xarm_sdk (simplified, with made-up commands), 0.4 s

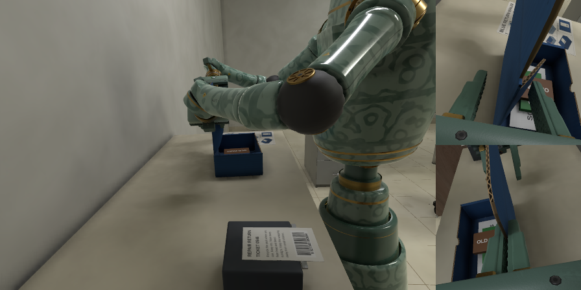R 497 -67 220, -15 85 -50, 99 17 0, 2. L 467 101 165, 14 -85 -50, -99 -16 0, 50. Base. Camera 269 866 349, 22 -93 -30, -97 -21 -7
right.set_servo_cartesian([497.3, -66.9, 220.5, 179.8, -59.9, 100.1])
right.set_gripper_position(19)
left.set_servo_cartesian([467.0, 100.8, 164.9, -179.6, -59.8, -81.3])
left.set_gripper_position(387)
base.move(0.0, 0.0, 0.0)

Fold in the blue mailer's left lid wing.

right.set_servo_cartesian([496.9, -65.7, 220.0, 179.7, -60.0, 100.1])
right.set_gripper_position(0)
left.set_servo_cartesian([468.0, 97.8, 164.0, -179.7, -59.7, -81.1])
left.set_gripper_position(78)
